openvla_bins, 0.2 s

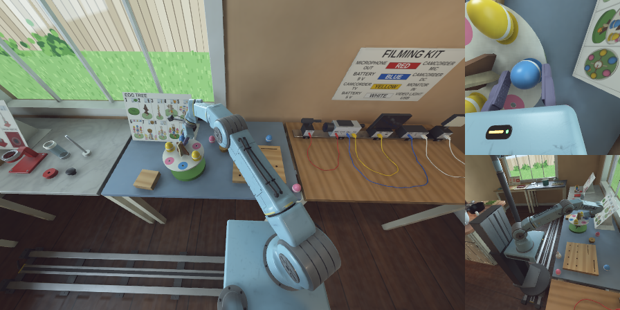R -278 -104 867, -52 65 55, -33 -75 58, 52. Base. Head 2 53. Camera 777, 0 -61 -80

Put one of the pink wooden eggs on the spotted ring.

129 116 114 128 129 129 184 128 128 128 128 128
